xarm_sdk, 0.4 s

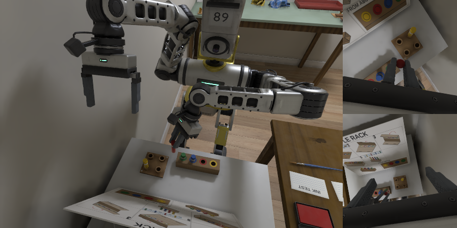R 501 -209 384, 43 5 -90, 4 -100 -3, 110. L 407 -78 142, 30 -30 -90, -70 -71 0, 17. Base. Camera 769 26 689, -66 -21 -72, -28 96 -2
right.set_servo_cartesian([500.7, -209.4, 384.1, -177.9, -25.6, 1.4])
right.set_gripper_position(850)
left.set_servo_cartesian([406.7, -78.4, 142.4, 179.8, -25.5, -44.6])
left.set_gripper_position(129)
base.move(0.0, 0.0, 0.0)

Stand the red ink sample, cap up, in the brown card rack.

right.set_servo_cartesian([500.5, -209.8, 384.2, -178.0, -25.6, 1.4])
left.set_servo_cartesian([396.0, 9.8, 136.8, 179.9, -25.2, -44.6])
left.set_gripper_position(99)
base.move(-0.1, 0.0, 0.0)
